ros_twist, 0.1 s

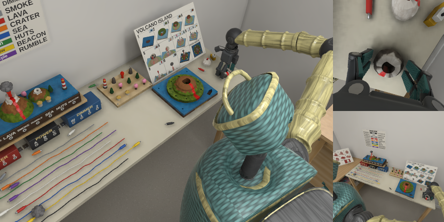R 722 -568 22, 0 0 -100, 27 -96 0, 85. Base. Camera -184 469 1204, 52 -39 -76, -53 -85 6

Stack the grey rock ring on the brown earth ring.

twist: {linear: {x: 0.000, y: 0.000, z: 0.000}, angular: {x: 0.00, y: 0.00, z: 0.00}}
gripper: {position: 0.069}
cmd_vel: {linear: {x: 0.000, y: 0.000}, angular: {z: 0.00}}
